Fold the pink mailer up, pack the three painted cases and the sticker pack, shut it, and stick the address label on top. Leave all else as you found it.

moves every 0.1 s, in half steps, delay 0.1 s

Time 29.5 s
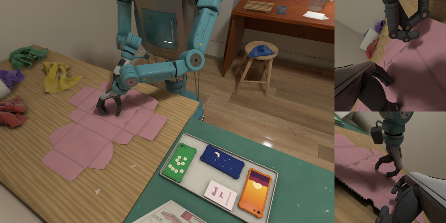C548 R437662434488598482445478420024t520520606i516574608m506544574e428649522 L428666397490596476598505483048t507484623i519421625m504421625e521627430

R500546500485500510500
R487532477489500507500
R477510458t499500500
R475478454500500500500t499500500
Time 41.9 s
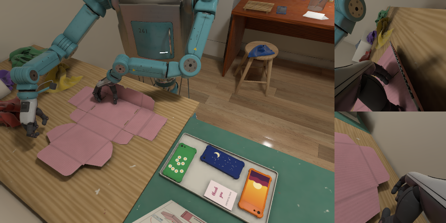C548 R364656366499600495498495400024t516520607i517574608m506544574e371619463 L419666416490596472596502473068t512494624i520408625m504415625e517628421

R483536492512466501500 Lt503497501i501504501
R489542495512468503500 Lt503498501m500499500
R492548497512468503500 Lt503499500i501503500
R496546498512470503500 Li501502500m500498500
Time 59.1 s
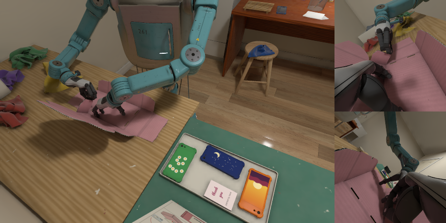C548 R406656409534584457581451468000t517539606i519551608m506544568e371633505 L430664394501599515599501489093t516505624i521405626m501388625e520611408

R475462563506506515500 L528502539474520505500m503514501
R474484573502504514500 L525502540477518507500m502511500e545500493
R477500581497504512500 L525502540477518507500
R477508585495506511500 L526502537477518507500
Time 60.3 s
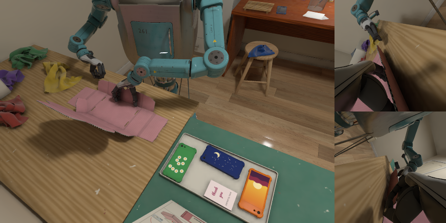C548 R405663450508584447588469463000t517539606i519551608m506544568e391623551 L443666412486595472590500457086t515504624i521404626m504403626e541614407

R515514488t500501499 Li501498500
hold
Li502497500
R498500496 Lt501499500i503497499
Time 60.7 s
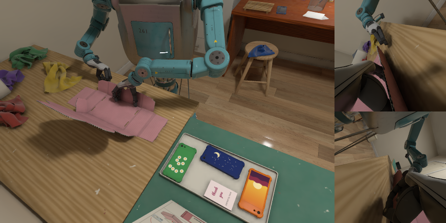C548 R411667447508584447588469464000t517539606i519551608m506544568e392626549 L443666413484595473590503456086t514504624i519405626m504403626e542615407

R489502475 L504530496
R480506450 L506534495t502499501i503496499
R473498435504500496500 L506536495t502499501
R470488433509498489500 Li504496500
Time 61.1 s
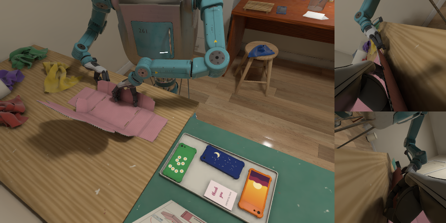C548 R408667441508584447588469464000t517539606i519551608m506544568e389629544 L443666413484595472590502457086t514504624i520404625m504403626e542615407

R478484432510496479500
R494484430511494471500 Lt503499500
R513486434513494468500 Li505496500
R532488440515494468500
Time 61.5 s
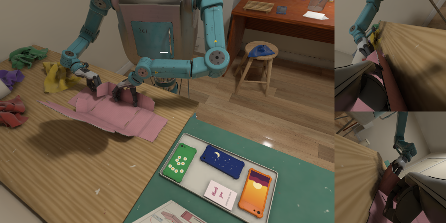C548 R406664427524585454583457464000t517539606i519551607m506543568e379633527 L443666413484595472590502457085t514504624i520404625m504403626e542615407

R547496455515498474500 Li505495499
R555500468516500482500 Lt503500500
R515484486511500491500t500498501i500503500m500500501 Li505495499
R458462505t499489502i498514501m500500502
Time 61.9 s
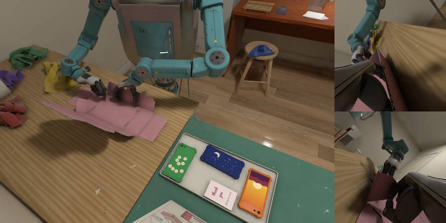C548 R416662419540584464575448460000t517539606i519551607m506544568e379638514 L443666413484595472590502457085t514503624i520403625m504403626e542615407

R426456522504500502500t499482501i498520500m500499504 Lt504500501
R421462533509502507500t499483500i497518500m500499504
R428482538516504514500i499512499m500500504 Li505495499
R432506540523504522500i499506500
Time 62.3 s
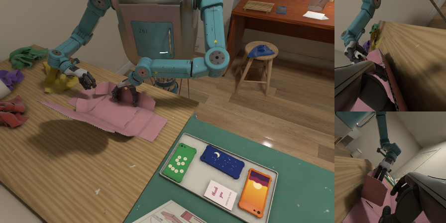C548 R401654425536587468576452457020t516522607i517571608m506543572e372632516 L443666413484595472590502457085t515503625i521404626m504403626e542615407

R434518540527506525500 Lt504500500
R434520542527506527500 Lt502500500i502499500
R436520541527506527500 Lt501495501i501503501m500502500
R438520539527506527500 Lt501491501i500506501m500504500
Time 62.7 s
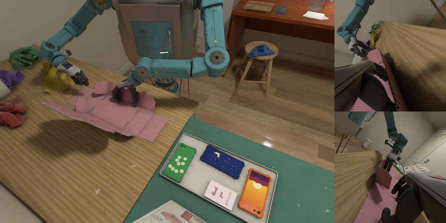C548 R387657435518597484581476446024t516520606i516575608m506543574e365621522 L443666413485595472590502457085t515504625i520404625m504403626e542615407

R458536525520504518500 Lt501492501i501505501m500503500
R485554506 L506536495
R500546496502500502500 Lt502494501i502503501m500499500
Lt502495501i502502501
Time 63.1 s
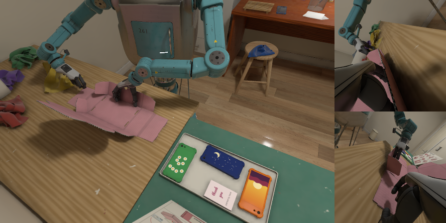C548 R380666440508600495581491443024t516520606i516575608m506543574e362617523 L443666413484595472590502457084t513504624i519404625m504406626e542615407

R500504498 Lt502497501i502501501m500498500
hold
R498504498
R499514494 L506536495t502494501i503502500m500501500
R503528492500498500500 L506538497t502490501i502505500m500502500
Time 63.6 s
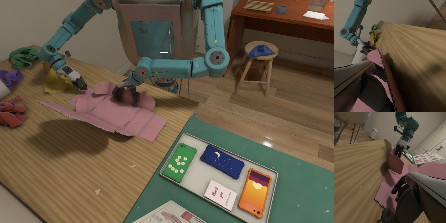C548 R380667440507600495581491443024t516520606i516575608m506543574e363617523 L443666413484595472590503457084t513504625i518405626m504404626e542615407

R509526489 Lt503487501i503507501m500503500
R515512486 Lt503489501i503506501m500502500
R517502486 Lt503492501i503504501m500500499
R517502488 Lt503494501i503503501m500498500
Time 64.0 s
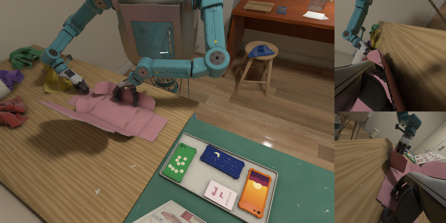C548 R382671438507600495582491443025t516519606i516575608m506543574e364620521 L443666413484595472590502457083t512504624i518404625m504406626e542615407

R513502491 Lt503495501i503502501
Lt503496501i503501501
Rt500503499 Lt503496501i504500501m500499500
Rt500504498 Lt503497501m500499500
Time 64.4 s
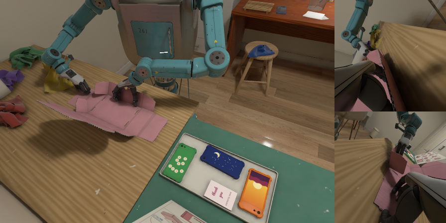C548 R384670437506600495582492443028t516516608i516575608m506543574e363620520 L443666413484595472590503457085t512505624i517405626m504404625e543615407

R508504495t500505498 Li504499500
R508494495500500496500t501506498 Lt503498501m500499500
R509482493497500492500t500506497
R511472493495500491500t500507497
R513470492495500491500t500508496
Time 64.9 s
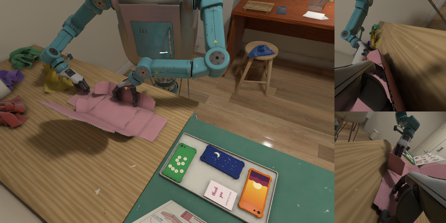C548 R384668437509599493582489444028t517516608i516575608m506543574e363620520 L443666413484595472590503457085t512505624i518405625m504404625e543616407

R515472490497500492500 Lt503496501
R519472490497500492500t501508496
R525470487495500491500t501508496
R528470485495500489500t501508496
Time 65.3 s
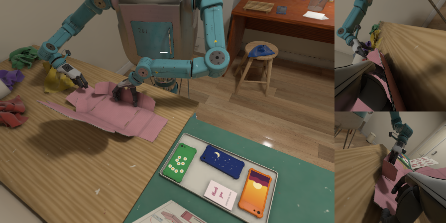C548 R385660436513599490581484444025t517519606i516575608m506543574e363619521 L443666413484595472590503457085t512505624i518405625m504403625e543616407

R534472480494500487500t501506497
R532480480494500487500t500501499i500502500
R499494494490498483500t498496507i499507506
R457508511485496475500t496487517i499513514
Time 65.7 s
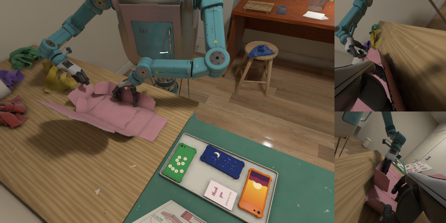C548 R391654433521597486580475445020t517524603i516576608m506543574e363620520 L443666413484595472590502457085t511504624i518404625m504403625e543616407

R441510515481494470500t497481519i499515516
R451506509480492468500t499480514i500509511 Li503501501
R470502501486494479500t503486506i500505504
R488502497495498492500t502494502i500502501 Lt504496501m500501500
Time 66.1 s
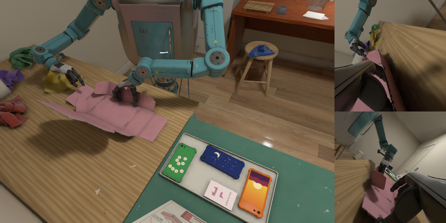C548 R382655435541587474574451454050t514503624i515592625m506543574e368625521 L443666413484595472590502457085t512504624i517404625m504403625e543616407

Rt500498500 Lt504494501i503502501
Lt504493501i503503501m500502500
R498502496500500500500
R491506493495498491500 L506538495m500501500
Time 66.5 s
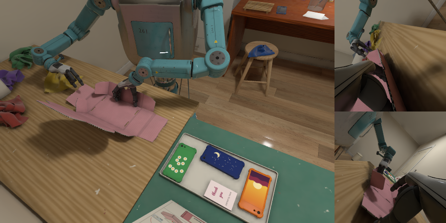C548 R381655435543587474574450454054t515500625i515594626m506543574e368626520 L443666413484595472590503457084t512504624i517404626m504405625e543615407

R485512490490496479500 L508538497t504495501i504501500
R481516488485496473500 Lt504496501m500499500
R483518488485496472500 Lt504497501i504501500
R511512477490498481500 Lt504498501i504501501
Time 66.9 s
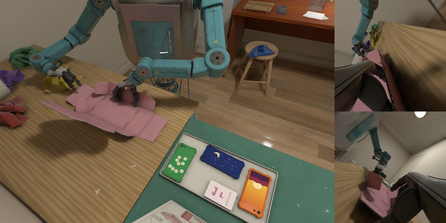C548 R379656433556576467566435461054t515499624i515594626m506543574e370629515 L443666413484595472590502457084t511503624i517404625m504405625e543616407

R544506461e514518482 Li504500501m500499500
R563502453500500500500e515516488
R565500455e515516486 Lt504499500
R556478462502500504500 Lt504497501i504501501
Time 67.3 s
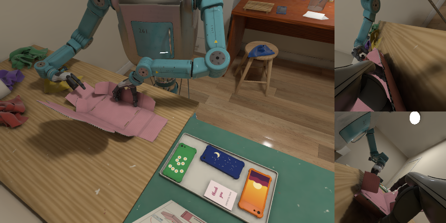C548 R388657426560572466562431464055t515499624i515594626m506543574e373634510 L444666413484595472590502457084t511503624i517404625m504404625e543616407

R545448469505500509500 Lt504495501i504502501m500501500
R543438471508500513500 Lt504496501i504502500
R551440468510500515500t500504501 Lt504495501
R558452463510500517500t500506501
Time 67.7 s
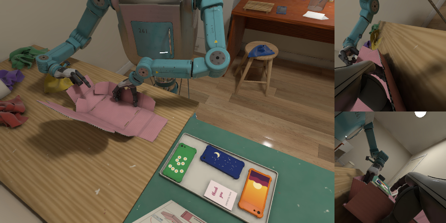C548 R399647419554578469568438461059t515495624i515594626m506543574e371633508 L443666413484595472590502457084t511503624i517404625m504404625e543616407

R562466461508500515500t500507501 Lt504496501
R519490486505500509500 Lt504497501i504501501m500499500
R460516519t500507501 Lt504498501
R430542536497502492500 Li504501501
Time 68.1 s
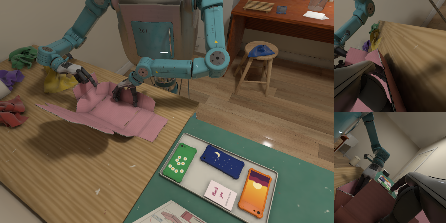C548 R405641415546585474574448458055t515499624i515594626m506543574e367629503 L444666413484595472590502457084t511503624i517403625m504404625e543616407

R434558536490500483500 Lt504499500
R460570519490500485500
R492572501495500491500t499499500 Lt504497501
R521546486500500498500t500497500 Lt504498501
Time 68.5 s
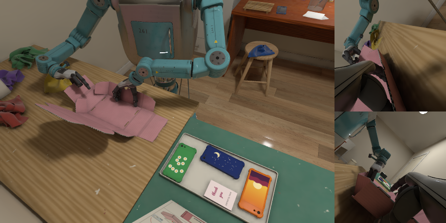C548 R395653421553579469569439461051t515503625i515594626m506543574e371632509 L444666413484595472590502457085t511504624i517404625m504404625e543616407

R540508475502500502500
R545476469505500508500t500497499
R543460467507500511500 Lt504499500i504500500
R547462467510500515500e477480470
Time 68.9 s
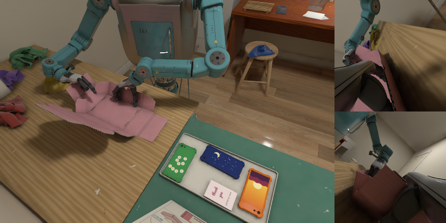C548 R403653416551581471571442460054t515499624i515594626m506543574e373635506 L444666413484595472590502457084t511503624i517404625m504404625e543616407

R552472464510500517500t500499500
R558488461510500519500
R558502461510500519500t500503501 Lm500499500
R521500486508500513500t499505501 Lt504499501
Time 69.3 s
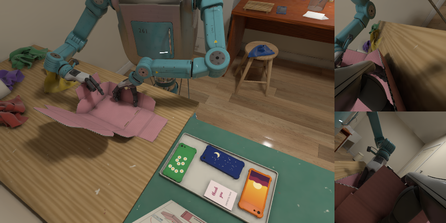C548 R414649409539590478578455455060t516494623i515594626m506543574e369631498 L443666413484595472590502457085t511504624i517404625m504404625e543616408

R470490517t499508501
R440478537498500496500t499509501
R432470540495500492500t499508501
R432464538495500491500
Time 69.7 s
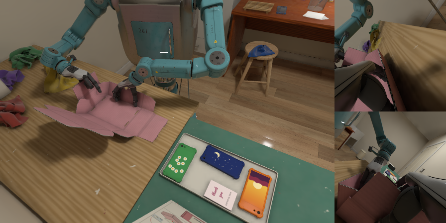C548 R408645414536591479579458455054t515499624i515594626m506543574e366628499 L443666413484595472590502457085t511504624i517404625m504403625e543616408

R430458536497500490500
R433450534497500490500t500499500
R441446529495498492500t501497500
R460462519497498494500
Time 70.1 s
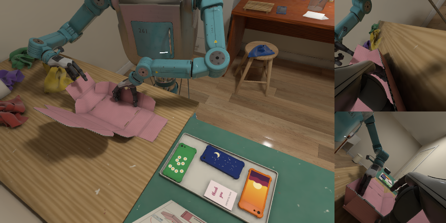C548 R395635422542587476576451456052t514502625i515594626m506543574e363623508 L443666413484595472590502457085t511504624i517404625m504403625e543616408

hold
R496500498
hold
R498500498i500499500 L508536497i502500501
R494482501t500501500i500498500 L508504497t504500500i502499501
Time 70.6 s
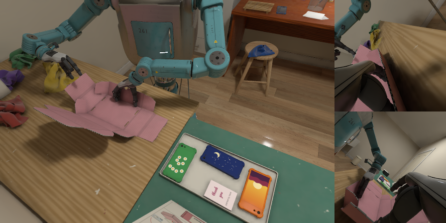C548 R392632423544586475575450457054t515500625i515594626m506543574e361621509 L443666413484595472590502457085t511504624i517404625m504403625e543616408

R488460503t500511501i501488501m500500498 L506464495t504501500i502498501m500499500
R487444506t500502500i500499500m500501500 L500422498t503503500i502500501m500498500
R489442507t500509500i500491500m500500499 L498404502i502499500
R492462505t500496499i500505499m500500501 L500434502
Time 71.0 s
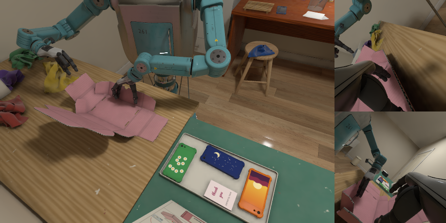C548 R390624424544586475575450457045t515506625i515587626m506543573e359618509 L444658413487595472590500457087t515504624i519401626m504402625e543611405

L500474498
hold
hold
Ri500501500
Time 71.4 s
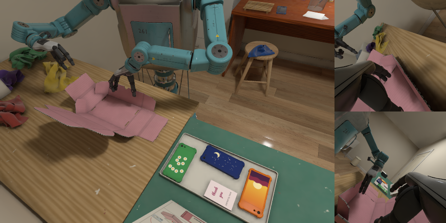C548 R389619425544586475575450457050t515502624i515592625m506543574e358616509 L444650413487595472590500457089t515506624i521401625m504401625e542607403

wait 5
Lt500501500i499498500m500511499
Lt500504499i497496499m500533489
Lt500505499i495495499m501549467
Lt500505499i496496499m502542454
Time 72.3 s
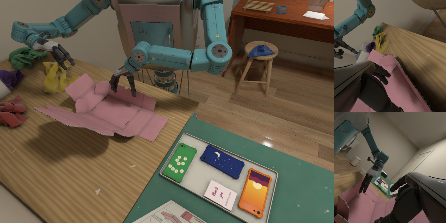C548 R389619425544586475575450457051t515502624i515592625m506543574e358616509 L444650413487595472590500457081t515508624i519398625m504424620e542607403

Lm502522462
Lm501506481
Lt500501500m501501493
hold
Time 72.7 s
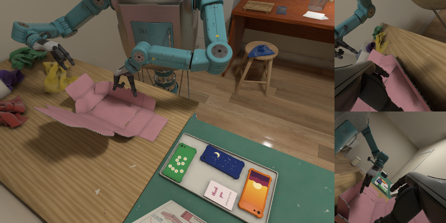C548 R389619425544586475575450457051t515502624i515592625m506543574e358616509 L444650413487595472590500457070t515512623i516396624m506456576e542607403

R515504494500500504500 L513498491502496502500t500496501i499505501
R554510480497496512500 L545492467505486508500t500494502i499506501e561494501
R587516466496494521500 L574486445508478513500t500494501
R598518459497494525500 L588484438510476515500t500494500i500500499
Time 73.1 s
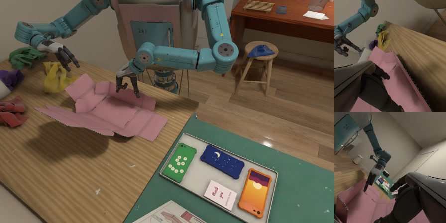C548 R396621422539589475579454459051t515502624i515592625m506543574e358615507 L450648408486595473593504463063t515508624i515405627m506456575e547607403

R598518459496494523500 L586484438509476513500t500496500
R596516459494492523500 L584484440509474513500i500496498
R598518459494492523500 L584484438509474513500t500498499i500496498
R600518459496494523500 L586486438508476513500t500496500i500496498
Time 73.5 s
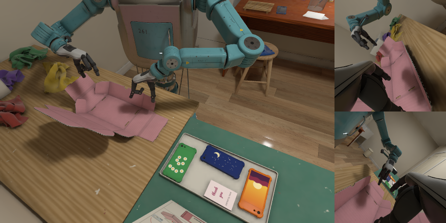C548 R416625413524594475588468464051t515502624i515592625m506543574e357615493 L469645395480595477597516482056t515503625i515407627m507456574e570605409

R600518461496494523500 L584486438508476513500t500495500i500491498
R598518461494492523500 L584484438510474515500t500495500
R598518459494492523500 L584484438510474515500t500495498
R598518459494494523500 L586484438508476513500t500495496
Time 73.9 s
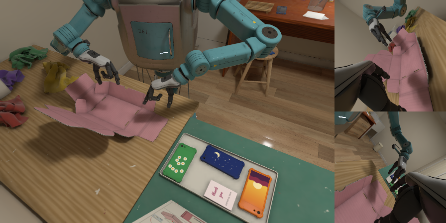C548 R436629404509596474594483470051t515502624i515592625m506543574e366620472 L487641382474594479596527502054t515497624i515400626m507456574e586601417

R583514467496494519500 L586484440508476513500t500495493
R546508483497496510500 L584484440509474513500t500497494e538478534
L571488448507478511500t500498495e527482525
L537492472503488506500t500495491
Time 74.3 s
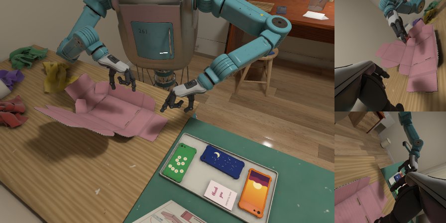C548 R450632398499596472596494473051t515502624i515592625m506543574e379621456 L505638369468593480591536521049t515491618i515399625m506456574e596597426

Lt500494491
Lt500494492
Lt500495496
hold
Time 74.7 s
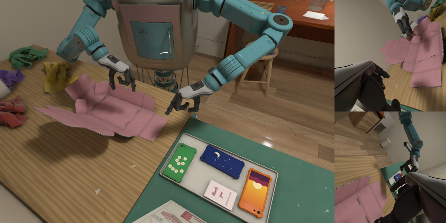C548 R450632398499596472596493473051t515502624i515592625m506543574e378621456 L507637366468592479590537524042t516485608i515399625m506456574e598596427

Lt501496499
Lt501494499
R500498500
Lt500497500
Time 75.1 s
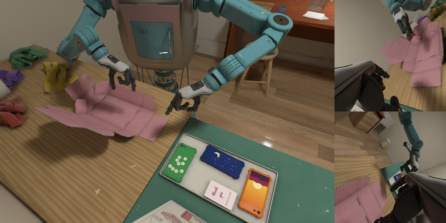C548 R450632398499596472596493473051t515502624i515592625m506543574e378621456 L507637366468592479590537524036t516479606i515399625m506456574e598596427

Lt500499500
hold
Lt500504500i500501500
Lt500505500i500499500
Lt500499500i500503500 B499500493
Lt500498500 B497501479
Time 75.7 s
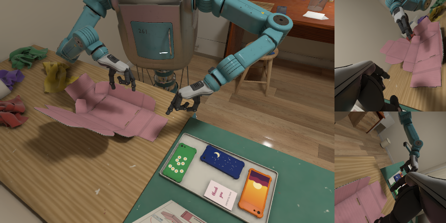C548 R450632398499596472596493473051t515502624i515592625m506543574e378621456 L507637366468592479590537524036t516480606i515402626m506456574e598596427

L500500500 B496503462
Li500498499 B494504448
Li500496498 B493504440
Lt500502500 B493504440
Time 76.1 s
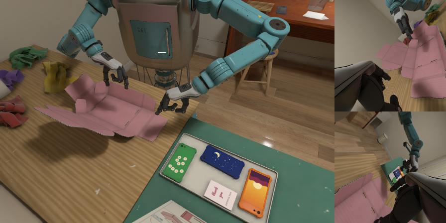C548 R440632404496596472593493463051t515502624i515592625m506543574e375621469 L494637366466592483592537514031t516478606i515407627m507456574e591596417

Lt500496499i500506501m500500498 B494503446
Lt501489496i501521501m500500497 B495503458
Lt502484495i502530500m500500497 B497502475
Lt501488496i501523498m500500497
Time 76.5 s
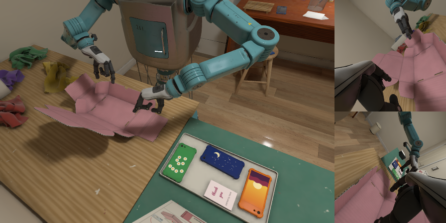C548 R426632415492596473585493449051t515502624i515592625m506543574e373621490 L473637369464592489593537499023t517474605i515416629m507456573e577596404

Lt499511503i499470496m500500502
Lt499508504i498464497
Lt500503503i499468497
Lt501499501i500488497
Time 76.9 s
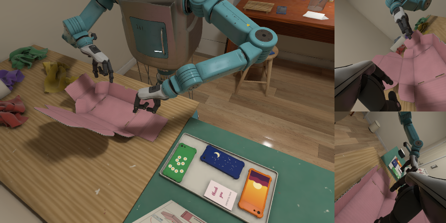C548 R425632416491596473585493447051t515502624i515592625m506543574e373621492 L472637370463592489593537498022t517473605i515415628m507456573e576596403

Lt501498500i500494498
Lt500497500i500495498
Lt500496500i500492498
Li500491498
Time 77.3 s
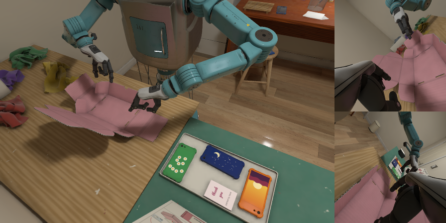C548 R425632416491596473585493447051t515502624i515592625m506543574e373621491 L472637370463592489593537498023t518470606i515407627m507456574e576596403

Li500492498
hold
Lt500499500
Lt500501500i500502501
